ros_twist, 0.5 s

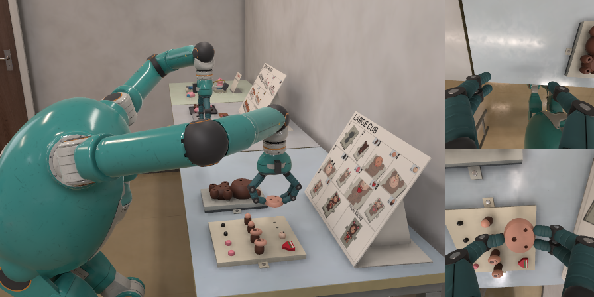R 556 -135 75, 1 1 -100, 100 8 1, 41, tips 0 -31 130, 12 28 131, -12 28 130. L 385 292 194, 0 0 -100, 9 -100 0, 94, tips 0 56 146, 12 -55 147, -12 -55 147. Base. Camera 371 -1196 596, 4 95 -32, 100 -5 -2

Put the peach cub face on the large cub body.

right_twist: {linear: {x: -0.084, y: 0.191, z: 0.051}, angular: {x: 0.01, y: 0.01, z: -0.02}}
right_gripper: {position: 0.027}
right_thumb: {thumb_x: 0.000, thumb_y: 0.000, thumb_z: 0.000}
right_index: {index_x: 0.000, index_y: 0.000, index_z: 0.000}
right_middle: {middle_x: 0.000, middle_y: 0.000, middle_z: 0.000}
left_twist: {linear: {x: 0.000, y: 0.000, z: 0.000}, angular: {x: 0.00, y: 0.00, z: 0.00}}
left_gripper: {position: 0.094}
left_thumb: {thumb_x: 0.000, thumb_y: 0.000, thumb_z: 0.000}
left_index: {index_x: 0.000, index_y: 0.000, index_z: 0.000}
left_middle: {middle_x: 0.000, middle_y: 0.000, middle_z: 0.000}
cmd_vel: {linear: {x: 0.000, y: 0.000}, angular: {z: 0.000}}
